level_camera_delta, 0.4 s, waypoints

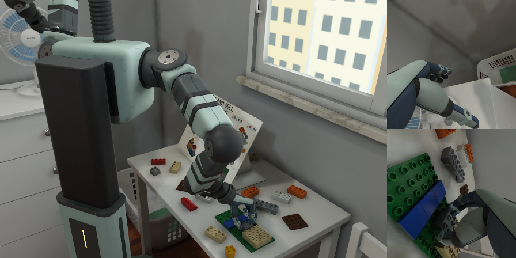R 160 766 885, 21 91 -36, 87 -1 50, 31, tips 10 14 104, 19 57 104, 6 58 104, -8 36 47. L -563 324 1424, 0 100 0, -41 0 -91, 81, tips 13 10 103, 18 -89 104, 3 -90 105, -11 -90 102. Base. Camera 792, -1 43 90, 100 1 0

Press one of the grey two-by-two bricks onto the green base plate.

R500487500500500500512t502497501i501510501m500507501r500498507 L500500500500500500500 B500500500
